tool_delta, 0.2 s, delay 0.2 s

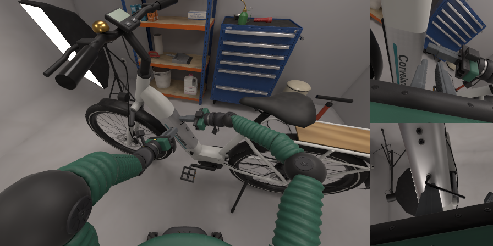R -15 532 583, -84 34 41, -36 22 -91, 0. L -58 510 472, 43 26 86, 85 -45 -29, 18. Base. Head 0 44. Camera 1235, 0 70 72, 100 0 0

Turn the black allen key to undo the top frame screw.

R530520494472499509500 L500500500500500500500 B500500500 E499500
